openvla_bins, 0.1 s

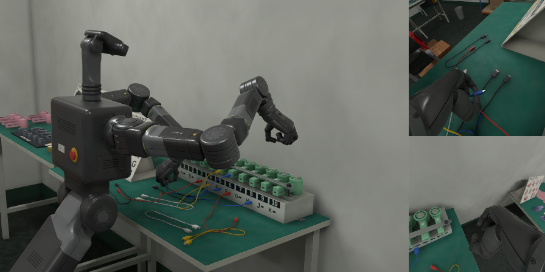R 250 29 1751, -6 85 52, 98 16 -15, 11, tips 17 29 106, 18 66 107, 6 43 74, -10 41 66, -22 39 60. L -149 200 2184, 15 81 57, 97 -24 8, 0, tips 16 -37 106, 19 -54 108, 6 -45 62, -10 -43 56, -22 -41 51. Base. Camera 776, 1 -97 -25

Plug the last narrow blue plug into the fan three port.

128 128 128 128 128 128 29 128 128 128 128 128 128 128 128 128 128 128 128 128 128 128 125 137 127 129 118 137 0 128 128 128 128 128 128 128 128 128 128 128 128 128 128 128 128 128 128
